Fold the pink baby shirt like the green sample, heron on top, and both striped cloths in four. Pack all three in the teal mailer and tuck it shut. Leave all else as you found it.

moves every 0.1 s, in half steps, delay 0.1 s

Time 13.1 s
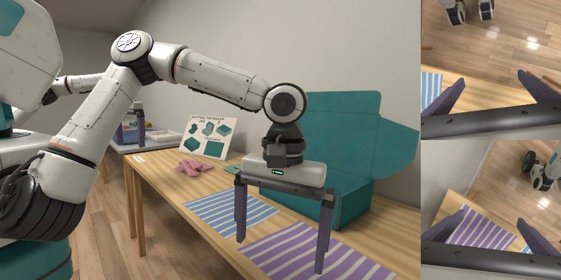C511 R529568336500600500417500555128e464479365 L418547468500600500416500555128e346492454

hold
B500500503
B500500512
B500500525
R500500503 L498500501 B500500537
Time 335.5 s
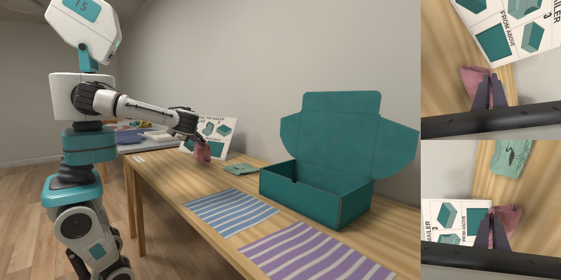C511 R493563549556563555453578458008e479520441 L480562570572563529558422525008e373521598

hold
hold
hold
hold
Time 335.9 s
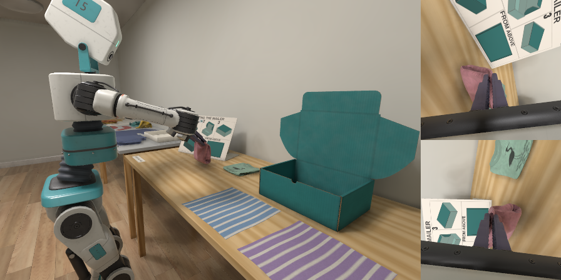C511 R493563549556563555453578458008e479520441 L480562570572563529558422525008e373521598

R504500502 L503500503
R509502505499500498500 L508502506500502500500
R516504510 L515504509
R521504514499498498500 L519504513
R521504514499498498500 L521504514503502500500
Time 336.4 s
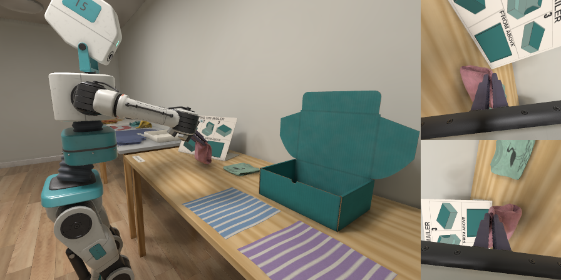C511 R496564551556563554454578457008e478520442 L482563571572563528558422525008e374521598

R521504514e500492510 L521504514
R523506515499500498500 L521506514
R521506514497498497500 L520506515501502502500e509492498
R516504510 L516504510
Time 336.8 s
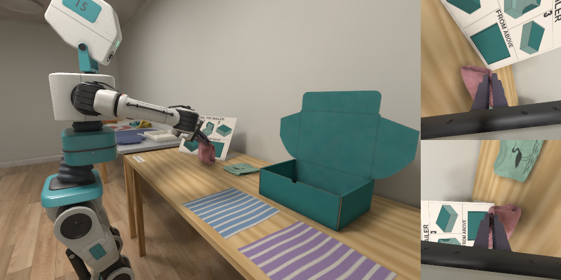C511 R501565554556563554455578456008e478518445 L487564574572563528559422523008e376521597

R511502507 L509502505
L504502502
hold
hold
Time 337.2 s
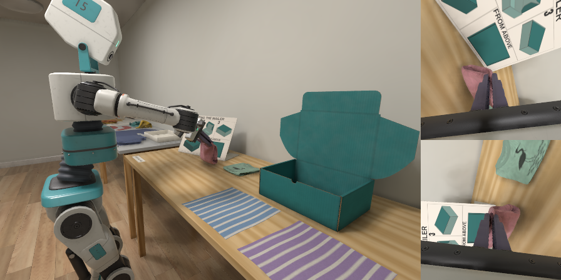C511 R503565555556563554456578455008e478518445 L489565576572563528559423522008e377520596

hold
R491500495 L491500495
R447504466498500504500 L447506466498500501500
R401514436495500507500e503512466 L400516434497500505500e463512515
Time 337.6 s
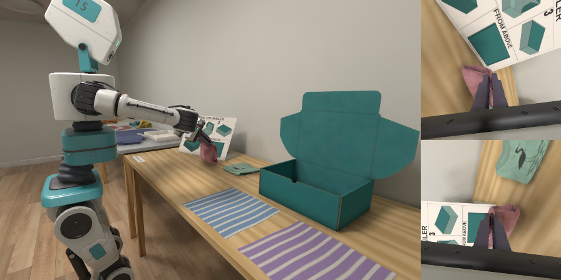C511 R501565554556563554456577455008e478519443 L487565574572563528559423522008e374522597

R386540423494498508500e499524467 L383542423495502509500e462520510
R394568427493498511500e485558469 L392570428493502511500
R422590445492500512500e477570475 L420588446493500511500e466560487
R450594464492500512500e480554485 L448592465495500512500e474562480
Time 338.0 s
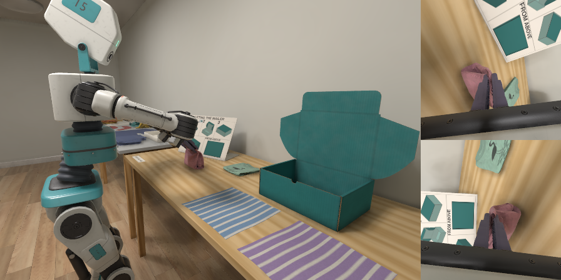C511 R477576539550569552451572451008e476530436 L463576559568569525564427525008e366530598

R472582482494500508500e485536491 L473582483495500509500e486540486
R489562493495500504500e485532494 L491562495495500507500e495514494
R496536498497500503500e488524495 L497536497e502500499
L499512498
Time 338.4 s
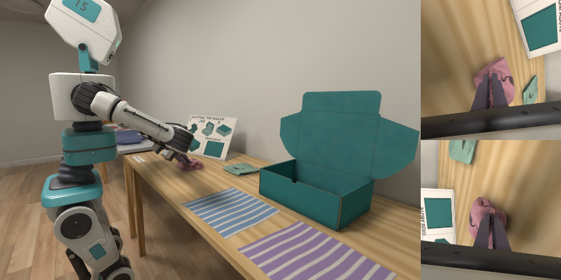C511 R472592536547574549447567448008e472537435 L458592556564574522569433527008e364535596

hold
hold
hold
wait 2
R503494500498500504500 L503494503498500504500
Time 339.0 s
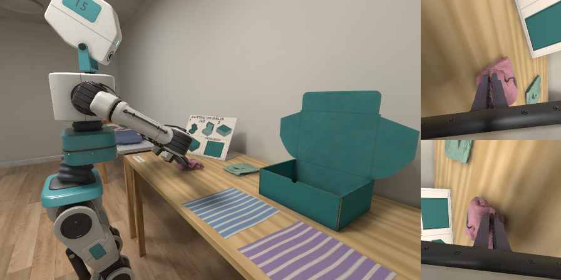C511 R472592536546574549447567448008e472537435 L458592556564574522569433527008e364535596

R507486502495498507500 L505486503496500508500e503500500
R512474505490498513500 L511472507492500512500e508494501
R515462509488500520500 L515462509488500517500e519478505
R512460508486500521500 L515458509486502521500
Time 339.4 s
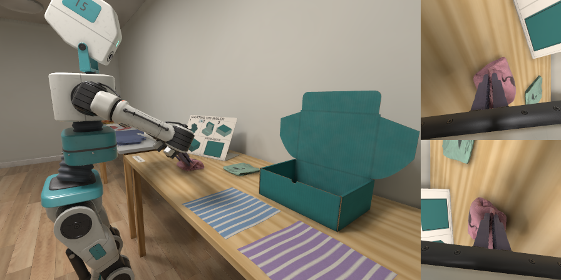C511 R474587537538581544441558444008e475531437 L460586557557581518575441531008e367532596

R511462507486500521500 L511462507486502521500
R511464507486500521500 L511464507485500520500
R508466506486498521500 L509466505484500521500
R507470505486498521500 L507468505485500523500
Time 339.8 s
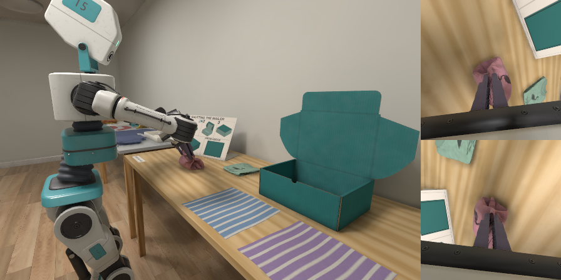C511 R476579538524590536433542439008e477524441 L462578559542590508583458536008e373525597

R507470505486500521500 L508468504486500521500
R505470503485500520500 L508470504485500520500
R505472503485500520500 L505472503485500520500
R505476503486500521500 L503476503486500521500
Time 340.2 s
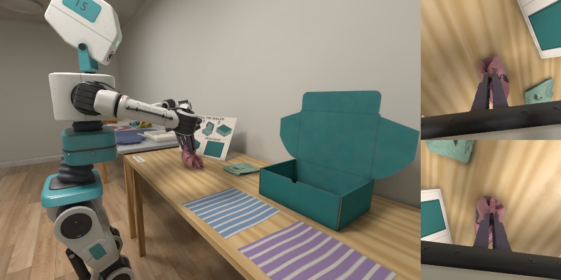C511 R477572539508596526428524435008e477519447 L464572559527596497589476539008e380520595

R504480502486500521500 L503478503486500521500e531470490
R501482502486500521500 L503482503486500521500e534468488
R500484500485500520500 L501484502486500521500
R500486500485500520500 L502486499485500520500
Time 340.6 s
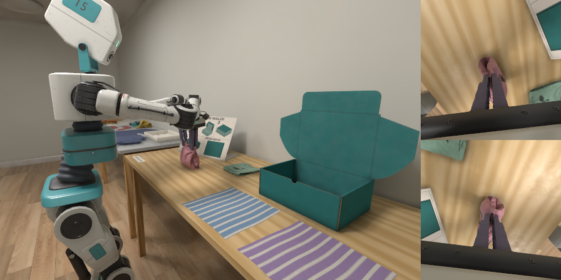C511 R478569539494598517426507433008e476516453 L464568560513598488591493540008e385515593

R501486502485500520500 L500486500485500520500
R500488500485500520500 L500486500486500521500
R500488500485500520500 L500488500486500521500
R500488500485500520500 L500490500488500520500
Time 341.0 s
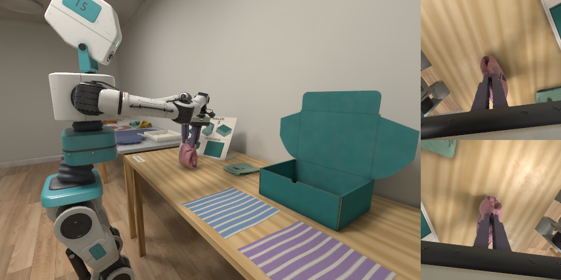C511 R478565539476597505427485434008e472511465 L464564560494597476591515540007e395511586

R500490500485500520500 L498490501488500520500
R499494498488500517500 L497492500491500518500
R500496500492500512500 L499496498493500514500
R503496500492500509500 L499498498493500511500
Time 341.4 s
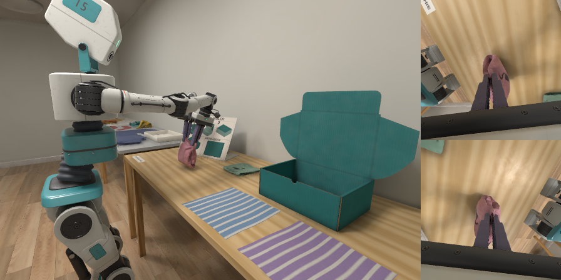C511 R478564539463593496430469435008e465505477 L464563559482593469588530538007e402508579

R499496498494500508500 L499496498493500511500
R497498497e464482535 L497498500495500509500
Re484492515 L499498498497500505500
Re486494511 L500500500498500504500
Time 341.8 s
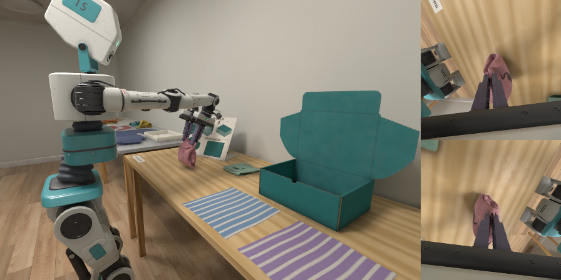C511 R477563539459591494431465436008e458502484 L464562559476590465585537536007e406506574

Re486494511 L500500500
R500500497498500501500e487494513
R500500497
hold
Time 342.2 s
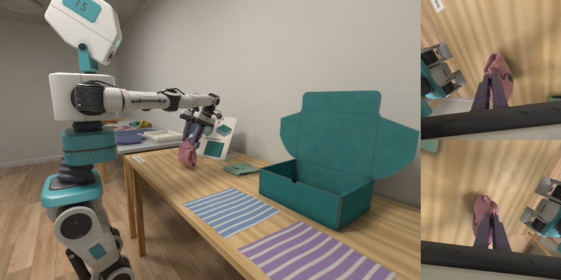C511 R477563539459591494431465436008e457501486 L464562559475590464585538536007e407506572

R500500500
hold
hold
hold
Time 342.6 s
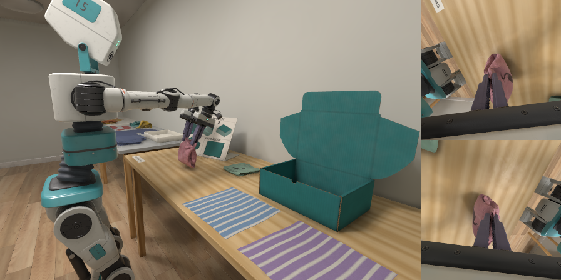C511 R477563539459591494431465436008e456501486 L464562559475590464585538536007e407506572

hold
hold
hold
hold
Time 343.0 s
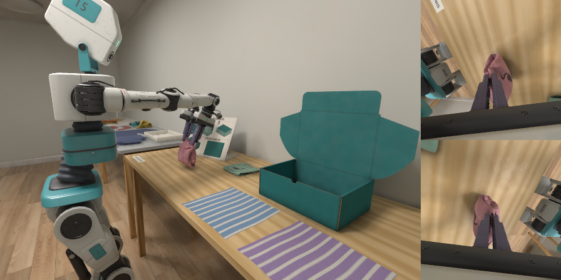C511 R477563539459591494431465436008e456501486 L464562559475590464585538536007e407506572

hold
hold
hold
hold
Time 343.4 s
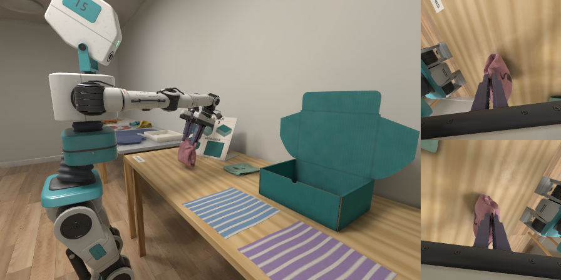C511 R477563539459591494431465436008e456501486 L464562559475590464585538536007e406506573

hold
hold
hold
hold
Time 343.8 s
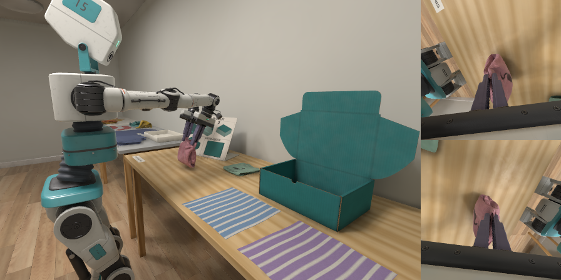C511 R477563539459591494431465436008e456501486 L464562559475590464585538536007e406506573

hold
hold
hold
hold
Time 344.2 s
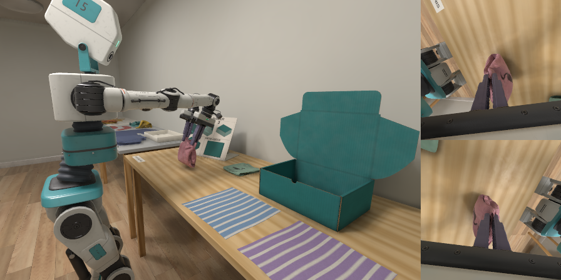C511 R477563539459591494431465436008e456501486 L464562559475590464585538536007e406506573

hold
hold
hold
hold
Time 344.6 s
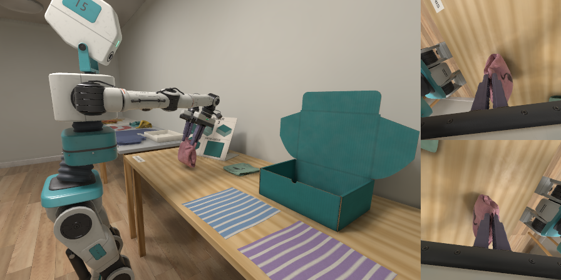C511 R477563539459591494431465436008e456501486 L464562559475590464585538536007e407506572

hold
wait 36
R500500500502500499500e530514473 L499500498500500497500
R497500500503500495500 L496500498503500495500
R493500495506500492500 L495498497507500489500
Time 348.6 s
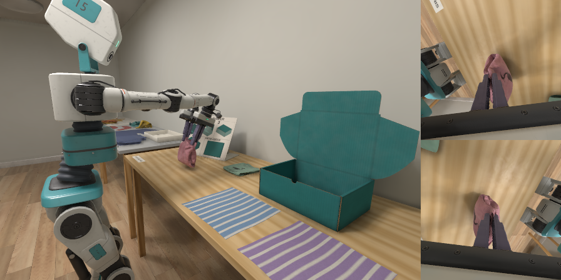C511 R477563539461592494431467436008e462504480 L464562559477591466586536537007e404507575

R488496492508500488500 L491498495509500485500e456504551
R487496490510500487500 L486498493509502485500e454498548
R486496493511500486500 L486498493509502485500
R486496493511498486500 L489498493509500482500
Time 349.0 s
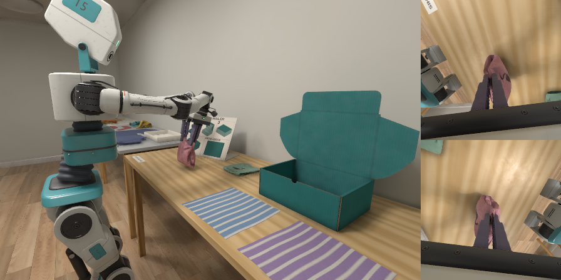C511 R475563537472596501427479434008e472509465 L461562558488595472590522538007e396508586

R486496493511498488500 L488496492509500482500
R489494493510498487500 L488496492509502485500
R489494493510498487500 L489498493509502485500
R491498495508500491500 L492498496507500489500
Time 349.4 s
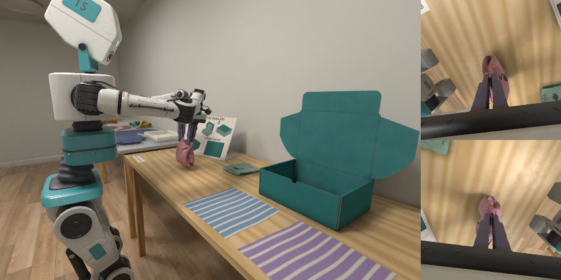C511 R472561536482598509427493432008e476511457 L459561556501598479592508539007e388509592

R492500496503500495500 L496498498505500493500
L499498498
hold
hold
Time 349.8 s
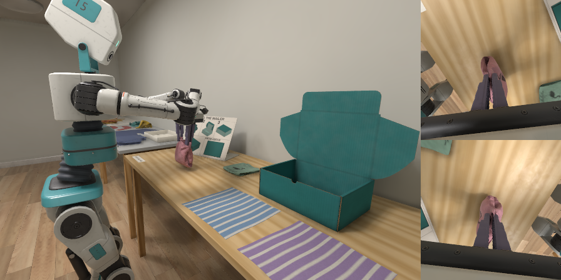C511 R471562535485598510427496432008e476512455 L458561556504598482592504539007e386509593

R500498500
hold
hold
hold
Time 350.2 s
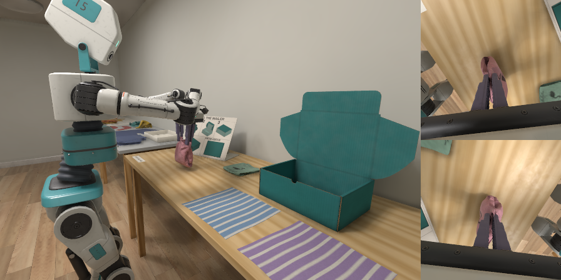C511 R471561535485598510427496432008e476512455 L458561556503598481592504539007e386509593

R621502585526504463500 L624502579525496461500
R721502650550506431500 L723502646546494429500
R643520590537504444500 L637520595538496446500
R508542501520504468500 L502544506523496468500
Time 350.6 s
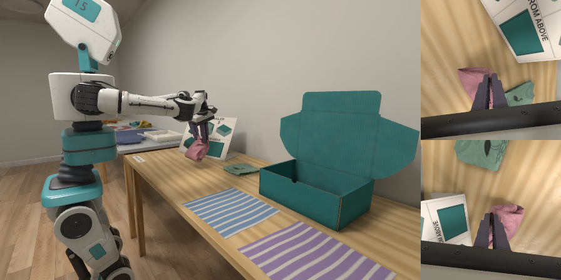C511 R500564554517593531430534437008e475511459 L487563574535593503586466538007e390509590

R441550460516502479500 L440552461515498477500
R431554453515502483500 L431554453510498481500
R423580450511502486500 L424580448509498485500
R404614436508500488500 L406614435508500488500e438564509
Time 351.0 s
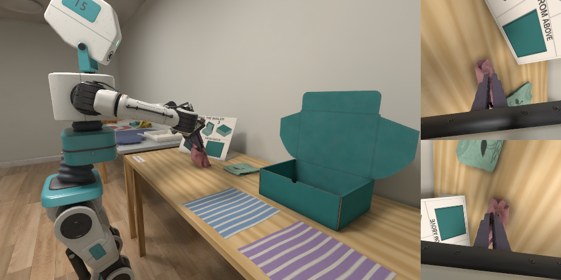C511 R486577544531586540435550443008e477523443 L472577565549586512579450536007e375520597

R412604443505500491500 L415604440505500491500e452558501
R449558469503500495500 L451558465502500493500
R482522491 L486522489
R496508498500500500500 L499508498
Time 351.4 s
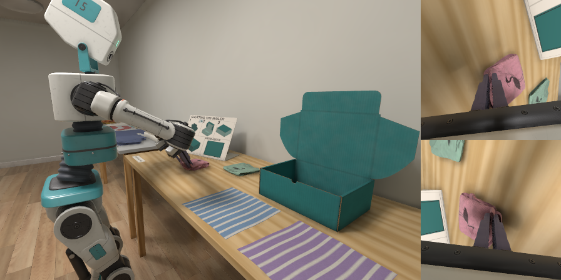C511 R473592536535583543437555445008e474532437 L459592556554583514576445534007e368528597

R500502500 L500502500
hold
hold
hold
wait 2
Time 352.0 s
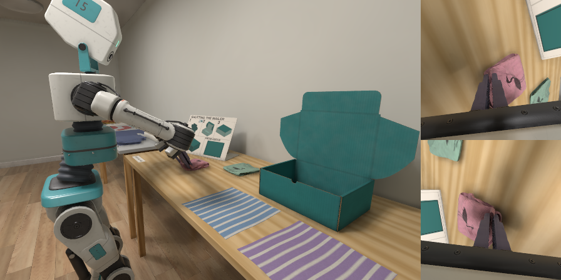C511 R473593536535583543437555445008e474533437 L459592556553583514576445534007e368528597

R503500500
hold
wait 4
L500500500502500499500
hold
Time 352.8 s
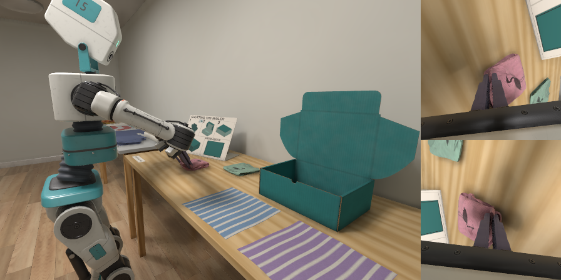C511 R473593536535583543437555445008e474533437 L459592557554583514576445534007e368528597

hold
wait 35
R497500500500500500504 L499500498498500501505
R495498497498500501512 L495498497500500503513
R492496494 L493496495
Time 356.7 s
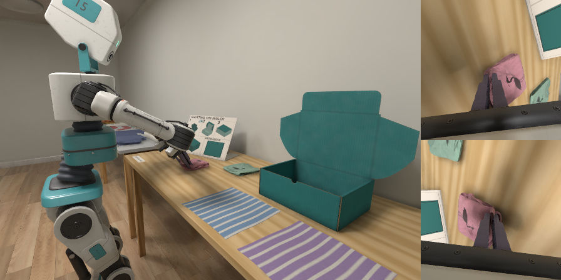C511 R473593536535583543437555445008e474533437 L459592556553583514576445534007e368528597

R492496494498500501513 L492496494500500500513
R493496495 L492496496
R495496497 L495496497500500503500
L497498497
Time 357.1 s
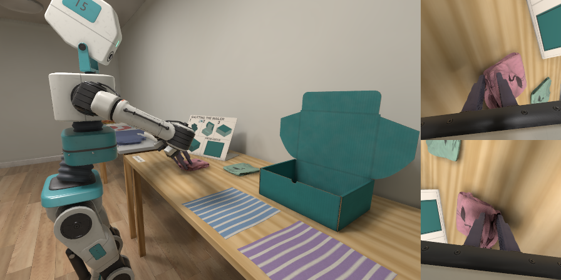C511 R471592535534584542437554444028e474532436 L457591555553584514577446534028e368528597

hold
hold
hold
R495500497498500501500 L496500498
R489500493497500503500 L491500495497500503500
